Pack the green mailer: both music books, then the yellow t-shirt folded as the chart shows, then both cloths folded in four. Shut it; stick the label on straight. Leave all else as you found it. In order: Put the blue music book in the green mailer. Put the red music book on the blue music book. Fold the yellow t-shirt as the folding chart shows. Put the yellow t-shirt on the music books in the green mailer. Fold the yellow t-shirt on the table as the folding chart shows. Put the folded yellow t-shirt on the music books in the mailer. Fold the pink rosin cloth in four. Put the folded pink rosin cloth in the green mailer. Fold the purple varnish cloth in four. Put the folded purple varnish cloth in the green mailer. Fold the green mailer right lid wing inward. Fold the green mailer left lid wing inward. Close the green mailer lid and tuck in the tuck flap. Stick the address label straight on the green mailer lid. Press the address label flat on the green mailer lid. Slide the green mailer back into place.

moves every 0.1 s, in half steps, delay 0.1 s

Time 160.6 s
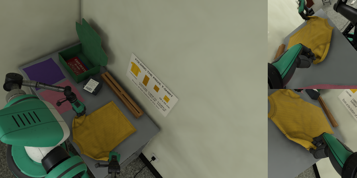C556 R533883345500600500508500600000t515545622i520558625m504555624r487553622l473555609e527798245 L468880426500600500421500561000t514442616i522450621m503446624r487439622l472437610e371808436

R501500493500504500500 L500520500500504500500t497527508
R501500496500504500500 L501514498500502500500t499516504
Li499499501m501499500
Lt502500500i498501500
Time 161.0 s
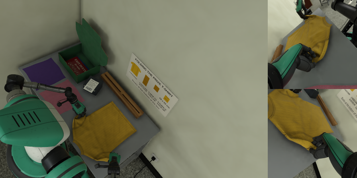C556 R533883344500600500510500599000t515545622i520558625m504555624r487553622l473555609e527797245 L468883426500600500422500563015t512468624i525438625m503439626r487439622l472437610e372810436

hold
Li498501500
Lt501499500
L500502500
L500504500t501499500
L498506499
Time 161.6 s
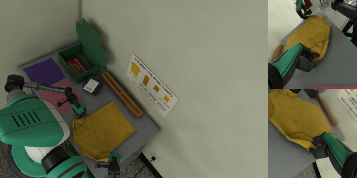C556 R533883344500600500510500599000t515545622i520558625m504555624r487553622l473555609e527797245 L468883426500600500422500563014t514467624i522439626m504439626r487439622l472437610e372810436

Lt501499500i499501499
L500504500m500500499
L500504500t501500500i499501500
hold
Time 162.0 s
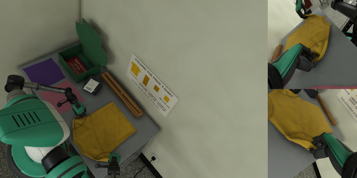C556 R533883344500600500510500599000t515545622i520558625m504555624r487553622l473555609e527797245 L468884426500600500422500563012t515467624i521440625m504440625r487439622l472437610e372811435

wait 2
Lm500500501
Li500499500
L497504503500498500500
L495504503500494500500
L492502504500490500500
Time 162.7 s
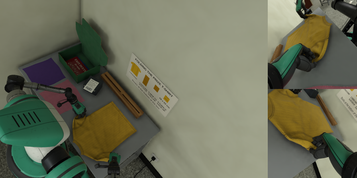C556 R533883344500600500510500599000t515545622i520558625m504555624r487553622l473555609e527797245 L468884426501600500421501561012t515467624i521440625m504440625r487439622l472437610e371810435

L490502505502486501500
L488504505502484501500
L488504505500484500500
L486502507500482500500
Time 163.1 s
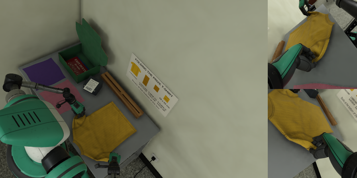C556 R533883344500600500510500599000t515545622i520558625m504555624r487553622l473555609e527797245 L466884427501600500415500553012t515467624i521439625m504440625r487439622l472437610e369807435

L486504507500480500500m500499501
L485504506502480501500
L485502506500480503500
L485504506499482502500
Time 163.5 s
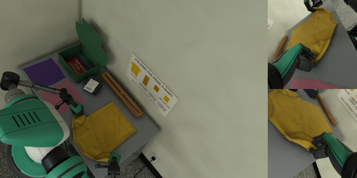C556 R533883344500600500510500599000t515545622i520558625m504555624r487553622l473555609e527797245 L463884428500600500408500540012t515467624i521439625m504440625r487439622l472437610e366803436

L485504506500482500500
L486504504500482500500
L486504504500482500500m500499500
L485504503502480501500
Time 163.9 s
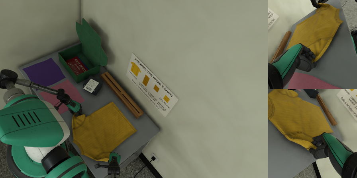C556 R533883344500600500510500599000t515545622i520558625m504555624r487553622l473555609e527797245 L461884428501600500404501528012t515467624i521439625m504440625r487439622l472437610e363798436

L483504501502480501500
L483502501499480502500i499501501
L483504501499480502500
L483504501500480500500
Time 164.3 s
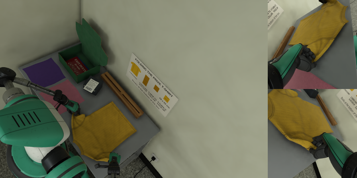C556 R533883344500600500510500599000t515545622i520558625m504555624r487553622l473555609e527797245 L458884429501600500401501512013t515467624i520439626m504439625r487439622l472437610e362794436

L483504501502482501500
L483504501500484503500i500501499
L486504501499486502500
L489504501500488500500i501501499
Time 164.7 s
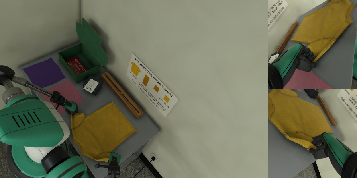C556 R533883344500600500510500599000t515545622i520558625m504555624r487553622l473555609e527797245 L455884429500600499400500502013t515467624i520440626m504439625r487439622l472437610e361790436

L492504501502492501500
Lm501500501
L497502500500498500500
hold
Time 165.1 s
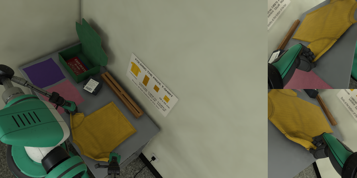C556 R533883344500600500510500599000t515545622i520558625m504555624r487553622l473555609e527797245 L454884429501600500400501499012t515467624i521440625m505440625r487439622l472437610e360789436

hold
Lm499499500
L499500502t500501500i500499499m499498500r500499500l500499500
L499490502m499497500
L500478500500502503500t500502500i500498500m500496501r500498500l500498500
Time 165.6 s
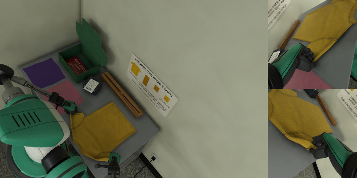C556 R533883344500600500510500599000t515545622i520558625m504555624r487553622l473555609e527797245 L454884429500600500400500498014t515467624i521440625m504439625r487438622l472436610e360788436

L502466501m500498500r500499500
L504464501500504500500t500502500i500498501r500498500l500498500
L503468503
L507474501500504500500i500498500m500499500
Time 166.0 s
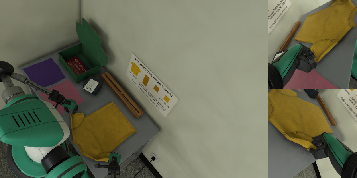C556 R533883344500600500510500599000t515545622i520558625m504555624r487553622l473555609e527797245 L455877429500600500400500501018t515470624i521437625m504437625r487436622l472434610e361781438

L517480504500506500500t500501500l500499500
L530486507500508500500t500501500r500499500l500499500
L545490512500510500500i500499500
L561490512500512500500t500502500i500499500m500499500r500498500l500499500
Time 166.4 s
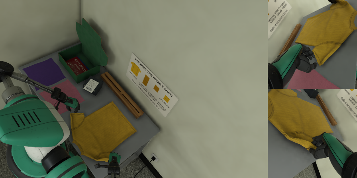C556 R533883344500600500510500599000t515545622i520558625m504555624r487553622l473555609e527797245 L460874431500600500400500506020t515470624i521436625m504436626r487435622l472433610e361788437

L578490513500514500500
L591492514500514500500i500499500m500498500l500498500
L599492516500516500500i500499500m500499500
L606492516500516500500t500501500i500498500m500499500r500499500
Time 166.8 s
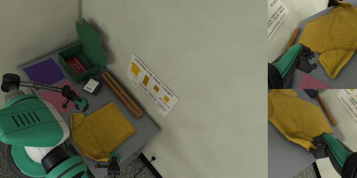C556 R533883344500600500510500599000t515545622i520558625m504555624r487553622l473555609e527797245 L478872434499600500401499517023t515472624i521435625m504434626r487434622l472432610e372812434

L611492517501516498500
L612492516501516498500t500502500m500499500r500499500l500499500
L609492516501516498500
L605494515501516498500i500499500m500498500r500499500l500498500
